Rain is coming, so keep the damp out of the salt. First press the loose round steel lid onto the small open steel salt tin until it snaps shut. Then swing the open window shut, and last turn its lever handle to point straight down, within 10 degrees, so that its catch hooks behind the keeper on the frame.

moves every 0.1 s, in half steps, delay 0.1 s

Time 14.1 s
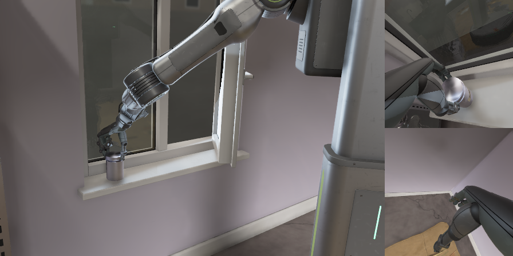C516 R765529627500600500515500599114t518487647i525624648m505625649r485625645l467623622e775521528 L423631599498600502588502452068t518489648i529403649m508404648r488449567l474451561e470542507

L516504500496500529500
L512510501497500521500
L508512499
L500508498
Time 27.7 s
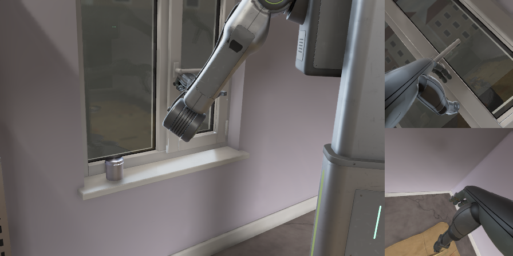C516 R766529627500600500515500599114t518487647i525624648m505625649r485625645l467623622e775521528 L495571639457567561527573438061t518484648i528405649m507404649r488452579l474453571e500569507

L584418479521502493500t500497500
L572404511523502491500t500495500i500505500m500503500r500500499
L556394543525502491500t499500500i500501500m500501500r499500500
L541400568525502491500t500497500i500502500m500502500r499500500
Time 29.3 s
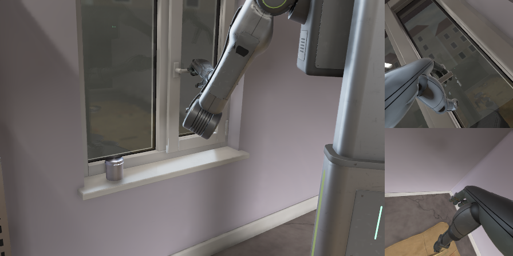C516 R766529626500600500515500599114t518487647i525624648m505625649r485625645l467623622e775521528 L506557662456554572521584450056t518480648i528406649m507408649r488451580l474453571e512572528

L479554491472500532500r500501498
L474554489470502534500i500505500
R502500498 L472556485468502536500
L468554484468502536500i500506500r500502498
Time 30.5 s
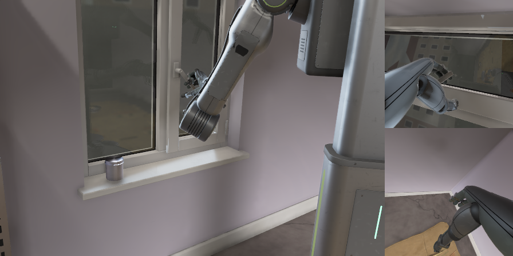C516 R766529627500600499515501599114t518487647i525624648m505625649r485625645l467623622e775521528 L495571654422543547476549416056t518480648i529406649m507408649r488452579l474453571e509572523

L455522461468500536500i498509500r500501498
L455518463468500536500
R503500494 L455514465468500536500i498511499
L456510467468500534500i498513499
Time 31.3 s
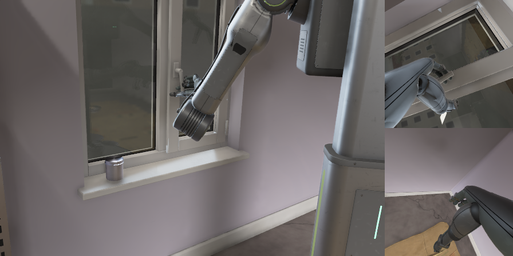C516 R766529627500600499515501599114t518487647i525624648m505625649r485625645l467623622e775521528 L484572645409519536465506407056t518480648i528406649m507408649r488453578l474453571e505570518

L473502479484498514500i499513499
L478502483489500507500r500499500
Li499513499
hold
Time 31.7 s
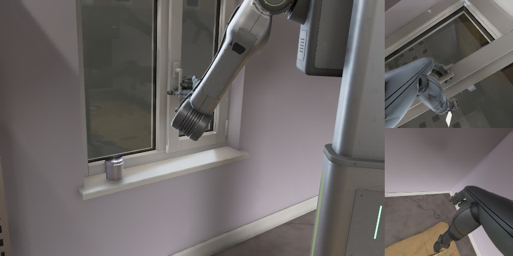C516 R766529627500600499515501599114t518487647i525624648m505625649r485625645l467623622e775521528 L482571643407512535465496407056t518480648i528406649m507408649r488452578l474453571e503570517

Li499515498
Lr500500501
hold
L489504489t500503500i499513499m500498500
L493504495497498494500t500506500i499509499m500494500
L502504502499498492500t500510500i499505500m500491500r499499501
L519504510502498488500t500511500i499499500m500489500
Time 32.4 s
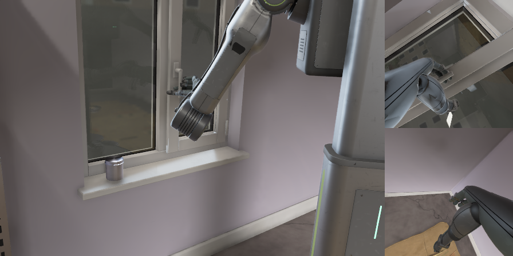C516 R766529627500600499515501599114t518487647i525624648m505625649r485625645l467623622e775521528 L482571643407512535464496407059t518483648i528406649m507406649r488453578l474453571e503570517

L540500513504498487500t500512500i500494501m500489500
L567494502t500511500i500488501m500489500
L591486483501500494500t500510500i501483500m500490500
L597482454t500507500i501486499r501500500
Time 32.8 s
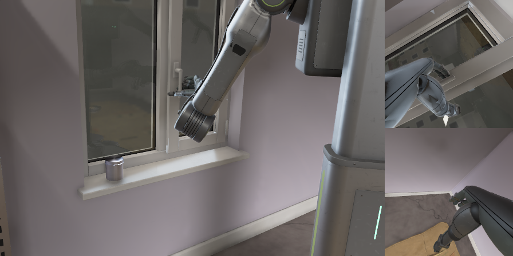C516 R765529627500600500515500599114t518487647i525624648m505625649r485625645l467623622e775521528 L486571644408517534465500406083t518496648i528400650m507392649r487452579l474453571e508572519

L588482433
L569486425
L552488431i500499500
R498502500 L536492445
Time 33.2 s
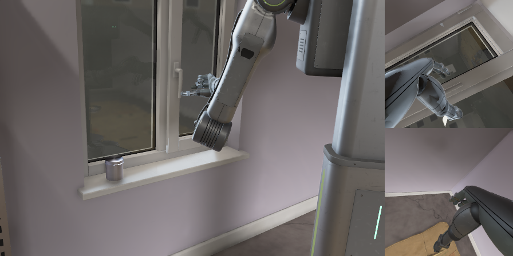C516 R766529626500600499515500599114t518487647i525624648m505625649r485625645l467623622e775521527 L501568637408518535465500406100t518503648i528386649m507386649r488452579l474453571e521578513

L525496461
L515498476
hold
hold
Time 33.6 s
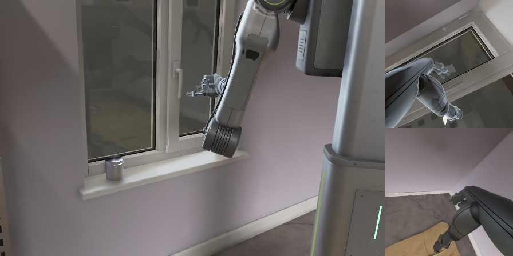C516 R766529627500600499515500599114t518487647i525624648m505625649r485625645l467623622e775521528 L506567629408518534465500406100t518503648i528386649m507386649r488452579l474453571e528581507

hold
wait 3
L503502496
hold
hold
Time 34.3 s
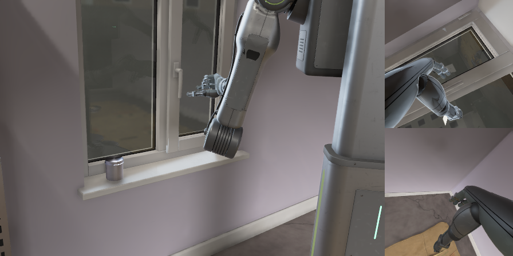C516 R765529627500600500515500599114t518487647i525624648m505625649r485625645l467623622e775521528 L506567629408518534465500406100t518503648i528386649m507386649r488452579l474453571e528581507

hold
hold
hold
hold
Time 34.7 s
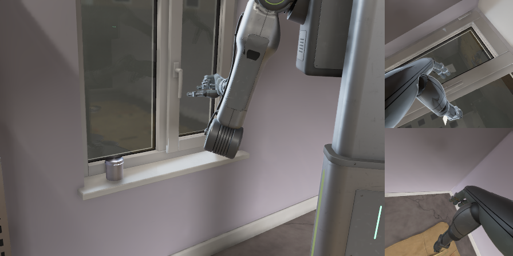C516 R765529627500600499515500599114t518487647i525624648m505625649r485625645l467623622e775521528 L506568629408518534465500406100t518503648i528386649m507386649r488452579l474453571e528581507

hold
hold
hold
hold
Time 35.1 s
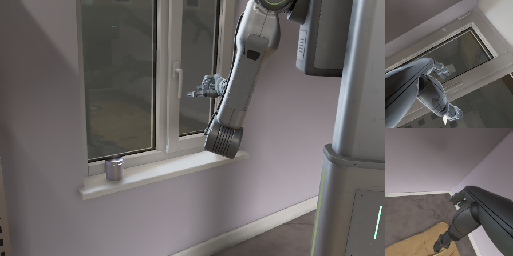C516 R765529627500600500515500599114t518487647i525624648m505625649r485625645l467623622e775521528 L506568629408518534465500406100t518503648i528386649m507386649r488452579l474453571e528581507

done
